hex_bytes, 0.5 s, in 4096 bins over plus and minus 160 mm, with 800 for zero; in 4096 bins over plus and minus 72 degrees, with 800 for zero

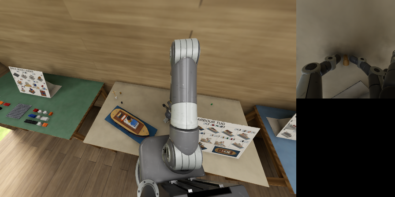R 201 901 399, 6 100 5, 80 -8 60, 22, tips 0 -25 175, 30 123 159, 0 20 176, -30 119 162. Base. Camera 926, 0 82 57, 100 0 0

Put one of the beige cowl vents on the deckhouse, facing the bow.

80180980C800800800D4980083D8018007F28048007CC8008008097FF800800800
